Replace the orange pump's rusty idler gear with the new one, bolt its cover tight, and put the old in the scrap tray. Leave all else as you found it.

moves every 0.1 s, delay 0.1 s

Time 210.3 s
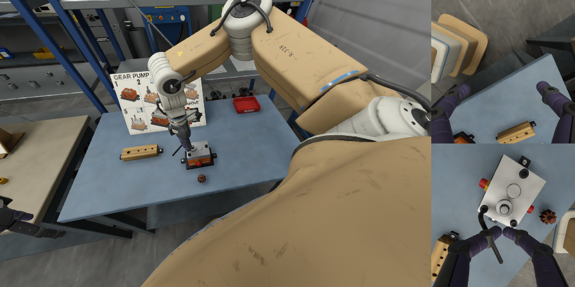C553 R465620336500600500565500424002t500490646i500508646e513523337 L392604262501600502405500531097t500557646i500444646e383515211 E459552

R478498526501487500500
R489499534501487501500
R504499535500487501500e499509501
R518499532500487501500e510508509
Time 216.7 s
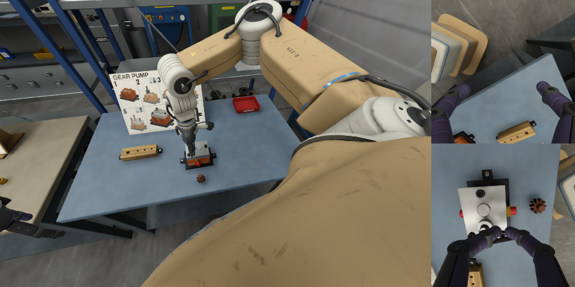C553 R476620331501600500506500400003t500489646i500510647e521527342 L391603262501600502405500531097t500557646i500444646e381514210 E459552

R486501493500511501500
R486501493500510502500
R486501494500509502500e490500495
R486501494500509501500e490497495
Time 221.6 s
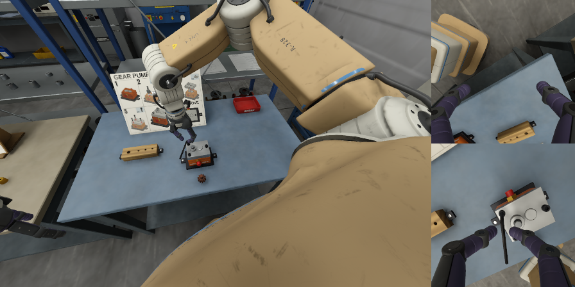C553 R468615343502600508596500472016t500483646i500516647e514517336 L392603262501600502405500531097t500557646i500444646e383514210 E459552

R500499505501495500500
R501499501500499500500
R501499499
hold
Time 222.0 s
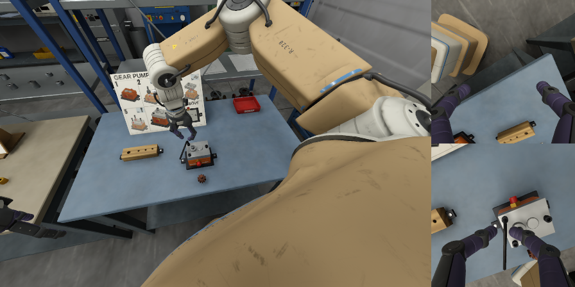C553 R468616344502600509597500476016t500483646i500516647e514519336 L392604262501600502405500531097t500557646i500444646e383515210 E459552

hold
R503503499500499500500
R505508500500498500500
R505510500500498500500
R503509500
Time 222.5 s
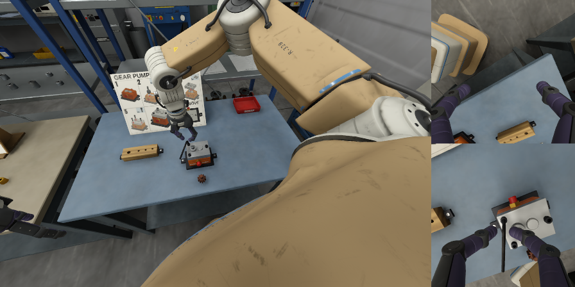C553 R469618345502600509598500478016t500483646i500516647e514520337 L392604262501600502405500531097t500557646i500444646e383515210 E459552

R501507500
R501505500
R501502499
hold
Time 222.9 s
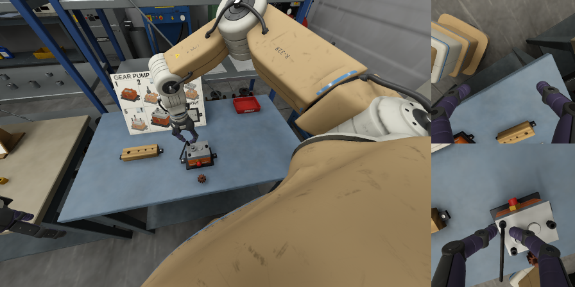C553 R469622345502600509598500478016t500483646i500516647e514522337 L392604262501600502405500531097t500557646i500444646e383515210 E459552

hold
hold
Rt500505500i500495500
hold
Rt500505500i500495500
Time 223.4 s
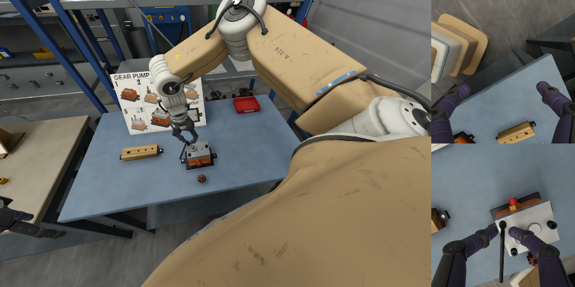C553 R469622345502600509598500478010t500487646i500513647e514522337 L392604262501600502405500531097t500557646i500444646e383515210 E459552

Rt500505500i500495500
Rt500505500i500495500
Rt500499500i500495500
Rt500505498i500492497
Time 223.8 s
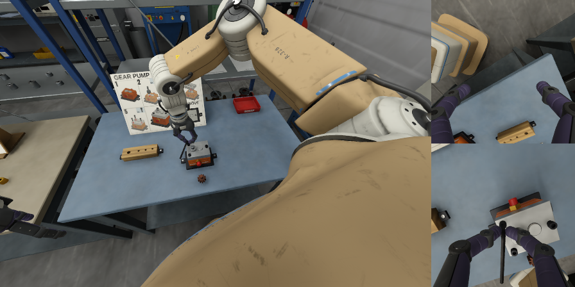C553 R469622345502600509598500478003t500490647i500510647e514522337 L392604262501600502405500531097t500557646i500444646e383515210 E459552

Rt500515492i500478488
Rt500526485i500467477
Rt500527483i500464474
hold
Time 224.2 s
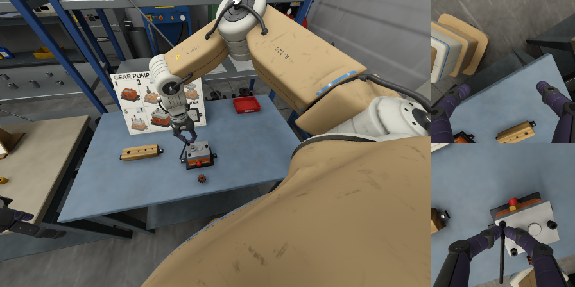C553 R469622345502600509598500478000t500492645i500507646e514522337 L392604262501600502405500531097t500557646i500444646e383515210 E459552

Rt500526485
hold
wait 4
R501497499
hold
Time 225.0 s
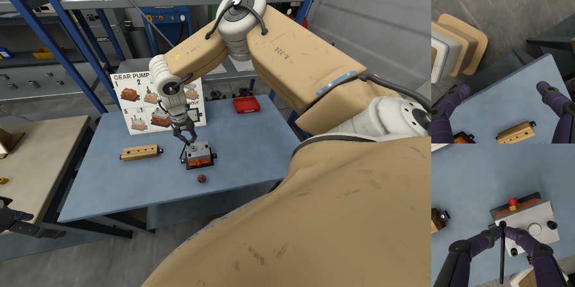C553 R469622345502600509598500478000t500492645i500508646e514522337 L392604262501600502405500531097t500557646i500444646e383515210 E459552

hold
hold
R502499501496500501500
R502499502492500502500e508510507
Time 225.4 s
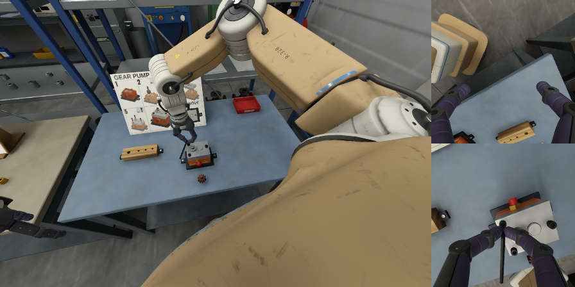C553 R469622345501600504598500479000t500492645i500508646e515522338 L392604262501600502405500531097t500557646i500444646e383515210 E459552

R502498502494500502500
R502497500
R501494499
R501493499
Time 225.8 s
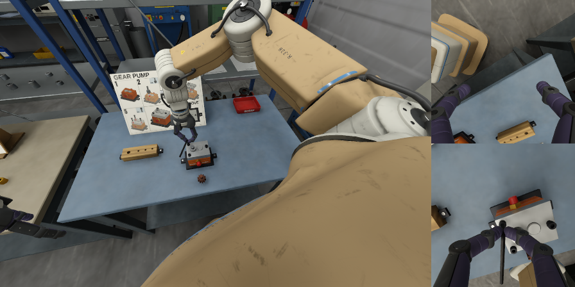C553 R469620345500600501598500478000t500492645i500508646e517524339 L392604262501600502405500531097t500557646i500444646e383515210 E459552

R501490499
R501488499
R502486499
R502486499
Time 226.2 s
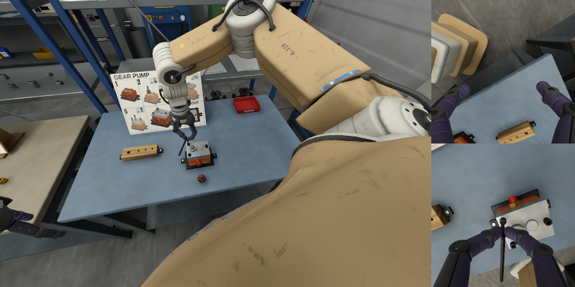C553 R469616345500600501598500478000t500492645i500508646e518521339 L392604262501600502405500531097t500557646i500444646e383515210 E459552

R501490499
hold
hold
R501499499
hold
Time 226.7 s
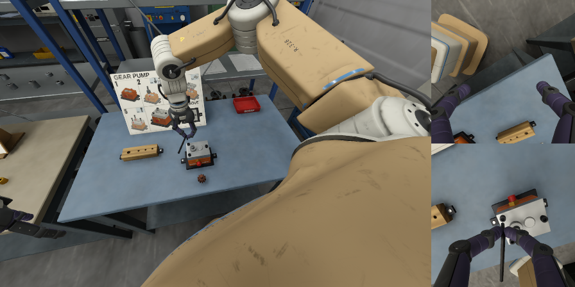C553 R469614345500600501598500478000t500492645i500508646e518519339 L392604262501600502405500531097t500557646i500444646e383515210 E459552

hold
R501499499
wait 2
R512499497500491499500
R524498495499482499500
R534497494498474498500
R539497493498470498500
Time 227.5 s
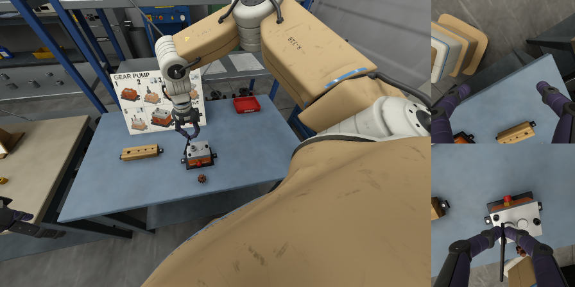C553 R478614344502600500600498503000t500492645i500508646e525517341 L392604262501600502405500531097t500557646i500444646e383515210 E459552

R534497493498473498500
R527497495498479498500e518503506
R514498497499489499500e510507505
R505499498
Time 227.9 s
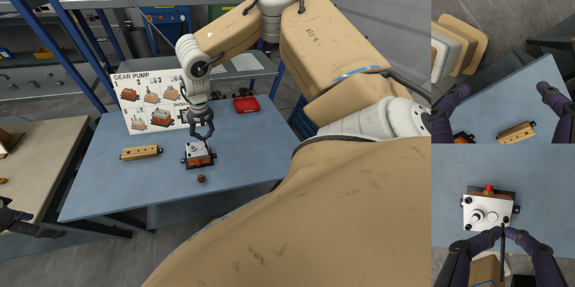C553 R489613342503600499594497533000t500492645i500508646e534516344 L392603262501600502405500531097t500557646i500444646e382514210 E459552

hold
R501499499500500499500
hold
hold
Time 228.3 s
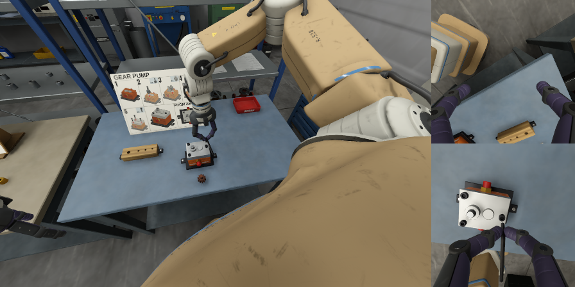C553 R489613342504600499594496534000t500492645i500508646e534517344 L392604262501600502405500531097t500557646i500444646e383515210 E459552

hold
R500501499500502500500
R500503499500505500500
R500504499498504500500
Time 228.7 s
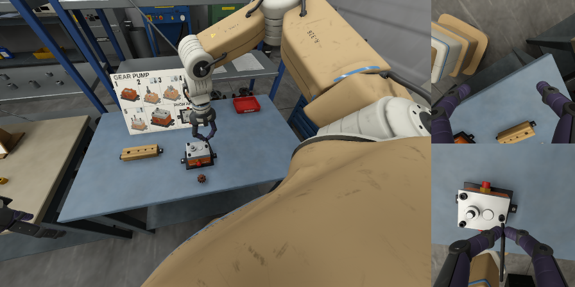C553 R489614342504600499595496531000t500492645i500508646e534517344 L392603262501600502405500531097t500557646i500444646e383515210 E459552

R500504499496501500500
R501504500496500499500
R500504501495500498500
R500504501493500498500
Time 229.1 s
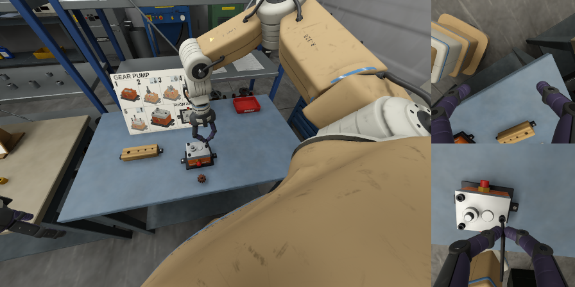C553 R489617342506599492595497530000t500492645i500508646e532520344 L392603262501600502405500531097t500557646i500444646e382515210 E459552

R500504501491500498500
R500504502489500496500
R500503503488500496500
R499502501493500498500
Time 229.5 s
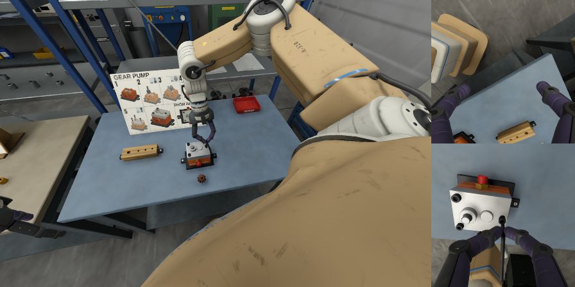C553 R489619343511596476595497531000t500492645i500508646e527524344 L392603262501600502405500531097t500557646i500444646e383515210 E459552

R500501499
R501501499
hold
R501500500501500501500
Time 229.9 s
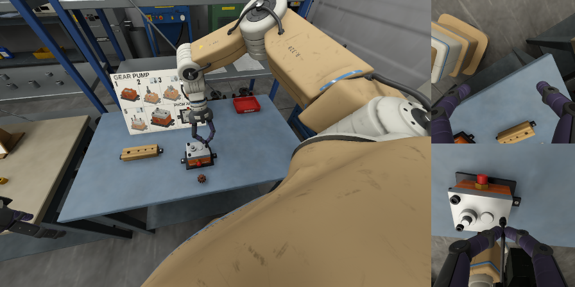C553 R488620343512596474595497531000t500492645i500508646e526525343 L392603262501600502405500531097t500557646i500444646e383514210 E459552

R501500500502500501500
R501500499505500501500
R502500498507500502500
R502500496509500503500
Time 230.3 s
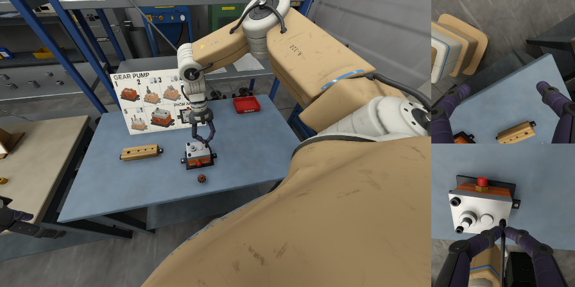C553 R489620344510598481595497531000t500492645i500508646e529524344 L392604262501600502405500531097t500557646i500444646e383515210 E459552

R502500495510500503500
R503501494510500503500
R502501495508500503500
R502501496506500502500
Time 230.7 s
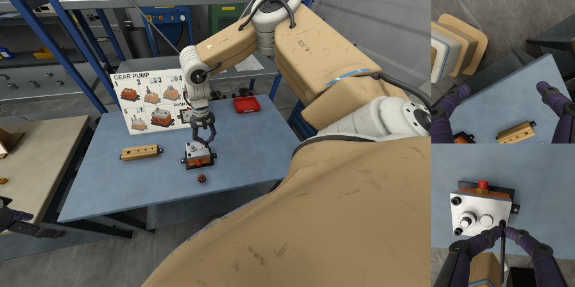C553 R489621342505600495595497530000t500492645i500508646e532522345 L392603262501600502405500531097t500557646i500444646e383515210 E459552

R501500497505500502500
hold
hold
Rt500523487i500467478
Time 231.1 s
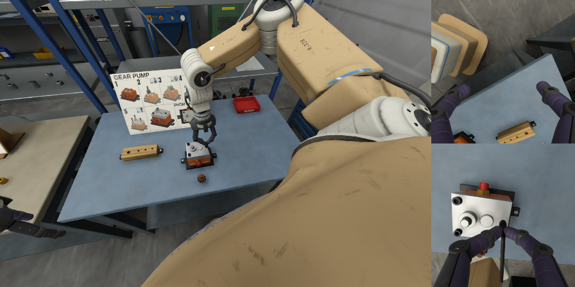C553 R489621342503600499595497530000t500492645i500508646e533522345 L391603262501600502405500531097t500557646i500444646e382515210 E459552

Rt500511495i500483492
Rt500499500i500500501
Rt500497500i500502500
Rt500496500i500504500
Rt500494500i500506499
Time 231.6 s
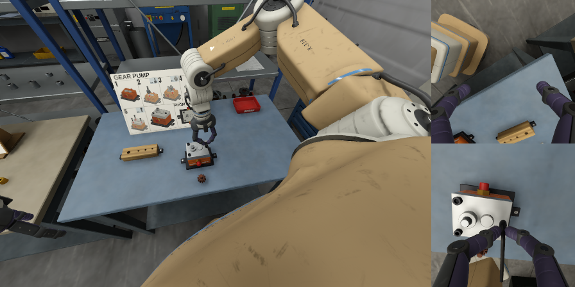C553 R489621342503600499595497530005t500489645i500510647e533522345 L392604262501600502405500531097t500557646i500444646e383515210 E459552

Rt500494500i500506499
Rt500497500i500504500
hold
Rt500500501
hold
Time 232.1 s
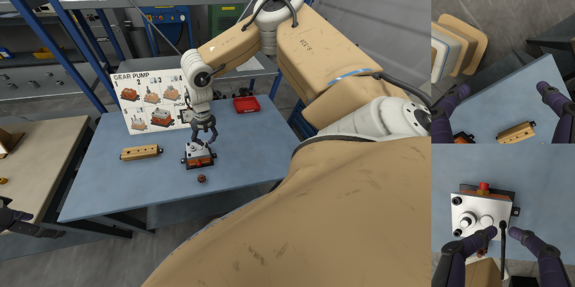C553 R489621342503600499595497530015t500484646i500516646e533522345 L392603262501600502405500531097t500557646i500444646e383515210 E459552

R500496505500500501500
R498492512501500504500
R498493516
R499496517
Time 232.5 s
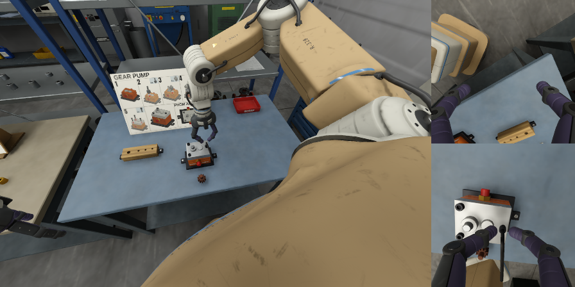C553 R488619347500600500595500530016t500484646i500516646e535521345 L392603262501600502405500531097t500557646i500444646e382514210 E459552

R505498515
R512498511e512506504
R520498502
R527499491
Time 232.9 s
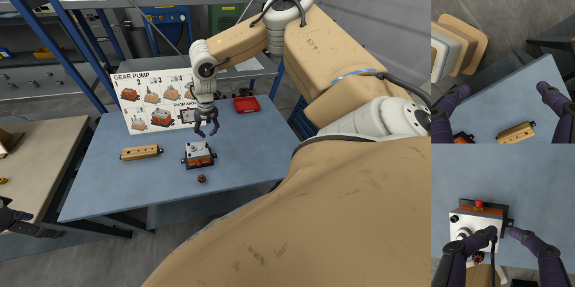C553 R493619351500600500595500530016t500484646i500516646e541523347 L392604262501600502405500531097t500557646i500444646e383515210 E459552

R524499480
R516499472
R507498469
R498498470
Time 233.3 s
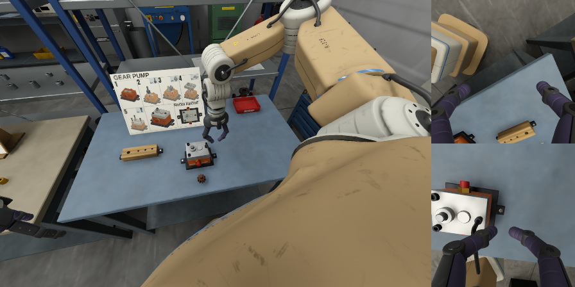C553 R500619339500600500595500530016t500484646i500516646e546523347 L391603262501600502405500531097t500557646i500444646e382515210 E459552

R491499475
R486499480
R482499485
R478499488
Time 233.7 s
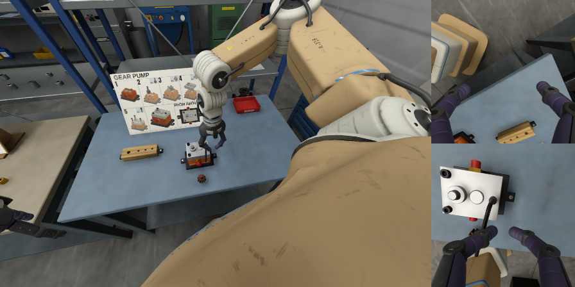C553 R493619332500600500595500530015t500484646i500516646e538523347 L391604262501600502405500531097t500557646i500444646e382515210 E459552

R474499496
R470498505
R472498516500499501500
R477499526
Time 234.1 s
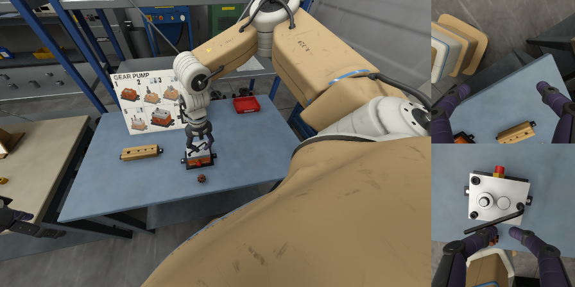C553 R482619335500600500595500531015t500484646i500516646e528524344 L392604262501600502405500531097t500557646i500444646e383515210 E459552

R490499533
R504499536501499501500
R518499532e514498504
R529499524e524496506
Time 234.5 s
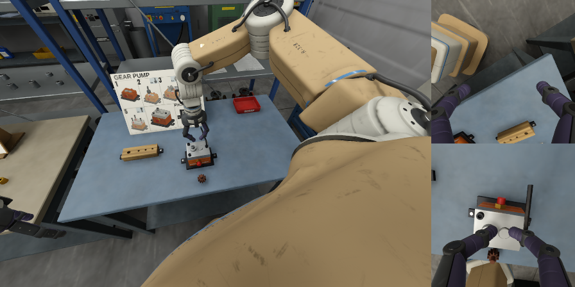C553 R482619349500600500595500532015t500484646i500515646e531523345 L392604262501600502405500531097t500557646i500444646e383515210 E459552

R536499510500499500500
R538499496
R532499481
R525499470500499500500
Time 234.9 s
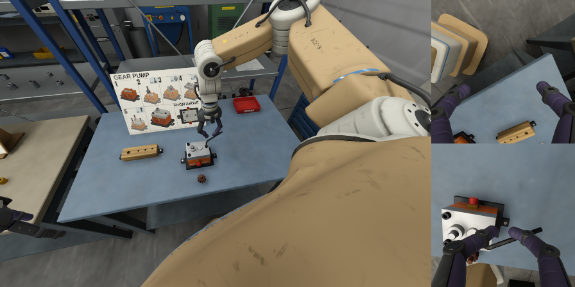C553 R498619347499600500594501533015t500484646i500515646e544523347 L392603262501600502405500531097t500557646i500444646e382514210 E459552

R511499464
R497499463
R482499467500499499500
R471499475
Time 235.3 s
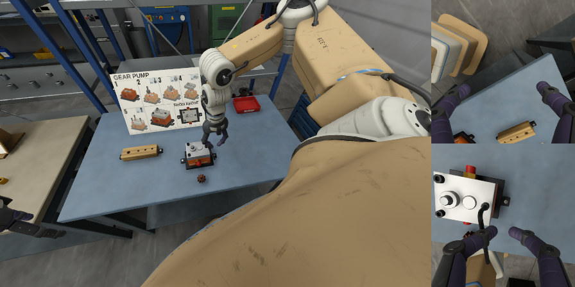C553 R496619335499600500594500534015t500484646i500516646e541523347 L391603262501600502405500531097t500557646i500444646e382515210 E459552

R465499488
R463499502e466499491
R469498517500499501500
R479498528500499501500
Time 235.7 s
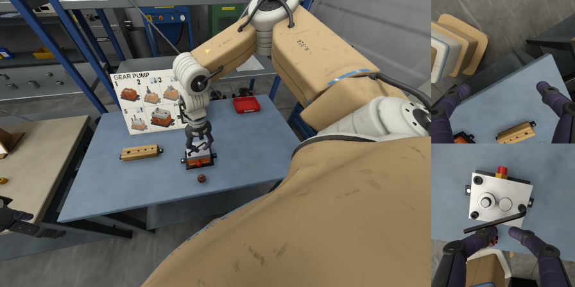C553 R481619335500600500594500535015t500484646i500516646e528522344 L392604262501600502405500531097t500557646i500444646e383514210 E459552

R493499533
R506499536500499501500
R520499531
R531499522501499500500
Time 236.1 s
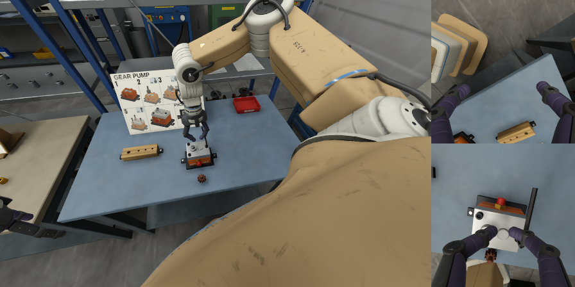C553 R483619350500600499593501536015t500484646i500515646e531523345 L392604262501600502405500531097t500557646i500444646e383514210 E459552

R536499508
R537499494
R531499480500499500500i500500501
R522499470
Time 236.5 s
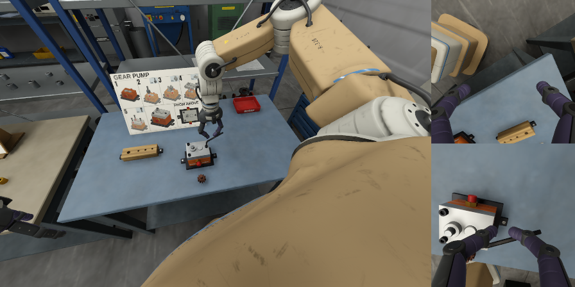C553 R497619349499600500593501537015t500484646i500515646e544522347 L392603262501600502405500531097t500557646i500444646e382514210 E459552

R513499475
R505499488
hold
Ri500500499
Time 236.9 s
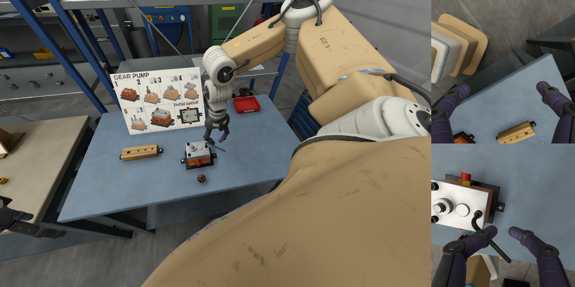C553 R500620343500600500593500537015t500484646i500515647e547523348 L391603262501600502405500531097t500557646i500444646e382515210 E459552

hold
Rt500500499
hold
R500499498
hold
Rt500500501
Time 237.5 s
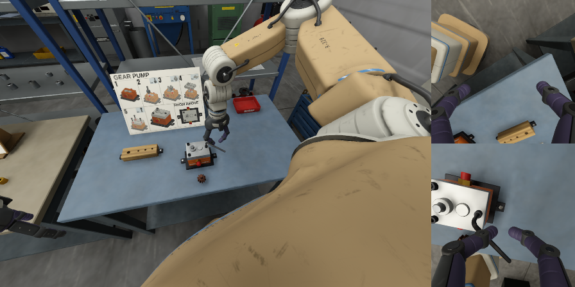C553 R500620342500600500593500537014t500484645i500515646e547523347 L391603262501600502405500531097t500557646i500444646e382514210 E459552

R500498499
hold
hold
R495499483t500505500i500496500e487497498
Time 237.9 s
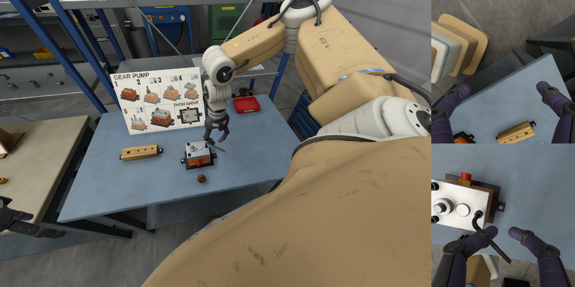C553 R500620342500600500593500537014t500485646i500515646e547523347 L391603262501600502405500531097t500557646i500444646e382514210 E459552

R487499469501499500500
R477498471i500496500
R469499480t500503499i500496499
R465499495499499500500t500509496i500487495
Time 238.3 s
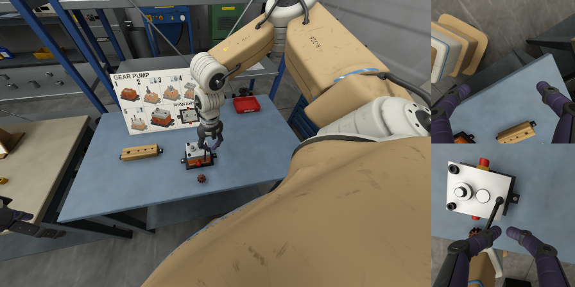C553 R491620332500600500592500538004t500490646i500511646e534522346 L391603262501600502405500531097t500557646i500444646e382515211 E459552

R465499509t500514493i500480490
R473499522t500511495i500484492
R484498531t500495502i500504502
R499498535501499501500t500494502
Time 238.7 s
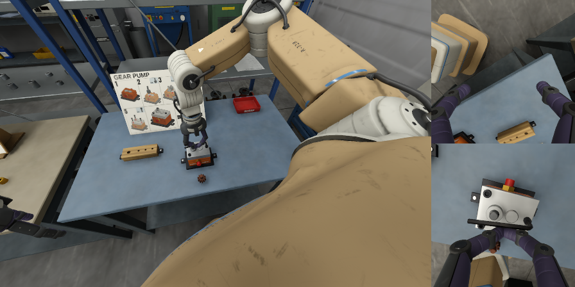C553 R479620340500600499592500539000t500494644i500506644e526523343 L392604262501600502405500531097t500557646i500444646e383514210 E459552

R512499535
R525499527i500503502
R533499516
R537499501501499500500t500501500e533503508
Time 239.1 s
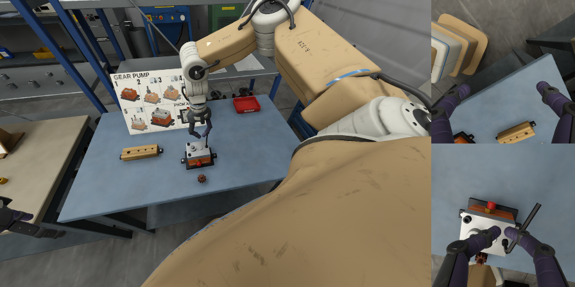C553 R488620352500600500592500540004t500489646i500510647e535523346 L392603262501600502405500531097t500557646i500444646e383514210 E459552

R536499488
R528500475500499500500
R517499466
R503499463
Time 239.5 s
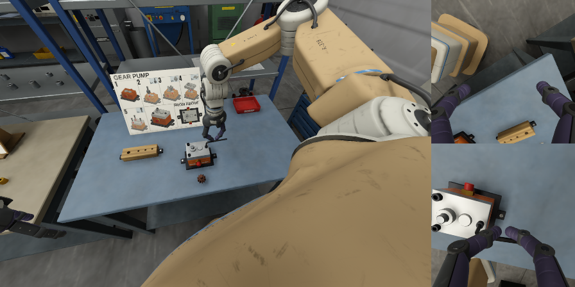C553 R499620341499600501591501541004t500490646i500510647e547524348 L391604262501600502405500531097t500557646i500444646e382515210 E459552

R488499465499499499500i500500499
R475499471
R467499481500499500500t500499501
R465499497500499500500
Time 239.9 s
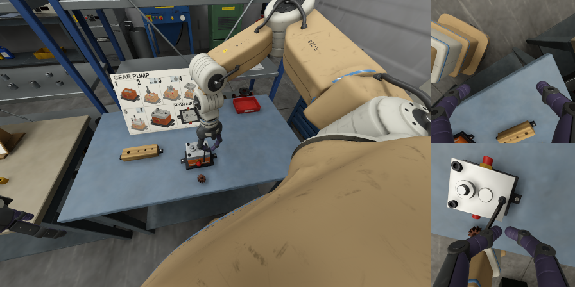C553 R490620332500600500591500542003t500490646i500510646e535524346 L391604262501600502405500531097t500557646i500444646e382515211 E459552

R466499510
R474498523
R486498532500499501500e490499496
R500499536
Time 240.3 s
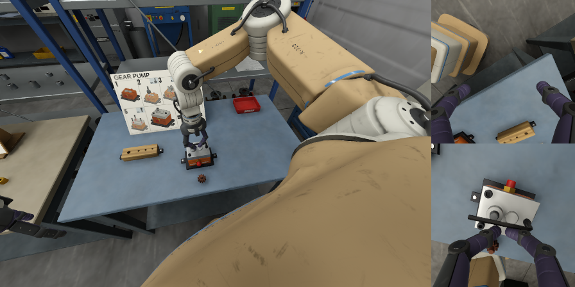C553 R479620341500600499590500544004t500489646i500510646e526524344 L392604262501600502405500531097t500557646i500444646e383515210 E459552

R514499535i500500501
R527499528i500500501
R535499519501499500500
R541500504
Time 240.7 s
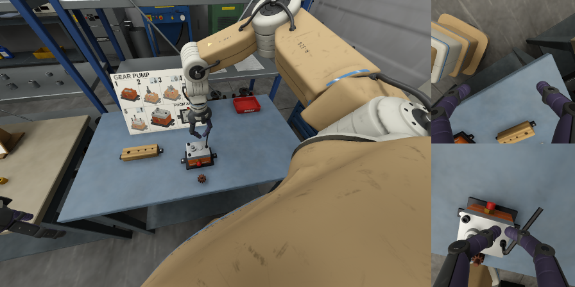C553 R488620353500600500590500544004t500489646i500510647e536524346 L392603262501600502405500531097t500557646i500444646e383514210 E459552

R542500488500499500500
R534499472500499500500
R523499461
R506499456
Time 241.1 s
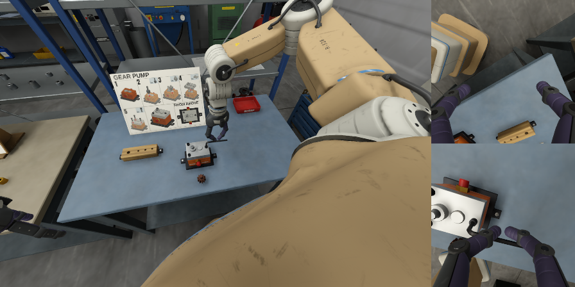C553 R503621343499600500589501545004t500489647i500510647e549524348 L391603262501600502405500531097t500557646i500444646e382514210 E459552

R491499456e476497498
R478500462499499499500e463496496
R468499472
R464499484
